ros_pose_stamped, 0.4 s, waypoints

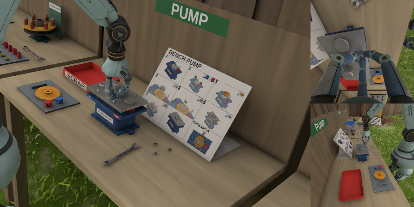R 397 -134 160, 7 6 -100, -77 64 -1, 9, tips 0 -13 147, 12 5 146, -9 7 146. Base. Camera -324 -1022 758, 64 60 -48, 73 -68 12
pose: {position: {x: 0.3971, y: -0.1344, z: 0.1602}, orientation: {x: -0.424, y: 0.904, z: 0.013, w: 0.042}}
gripper: {position: 0.0093}
thumb: {thumb_x: 0.0000, thumb_y: -0.0134, thumb_z: 0.1468}
index: {index_x: 0.0117, index_y: 0.0052, index_z: 0.1464}
middle: {middle_x: -0.0095, middle_y: 0.0070, middle_z: 0.1461}
base: {forward: 0.0000, left: 0.0000, turn_left: 0.000}

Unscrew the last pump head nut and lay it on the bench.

pose: {position: {x: 0.3959, y: -0.1416, z: 0.1622}, orientation: {x: -0.398, y: 0.916, z: 0.013, w: 0.040}}
gripper: {position: 0.0000}
thumb: {thumb_x: 0.0000, thumb_y: -0.0087, thumb_z: 0.1444}
index: {index_x: 0.0057, index_y: 0.0032, index_z: 0.1444}
middle: {middle_x: -0.0055, middle_y: 0.0040, middle_z: 0.1441}
base: {forward: -0.0001, left: 0.0002, turn_left: 0.000}
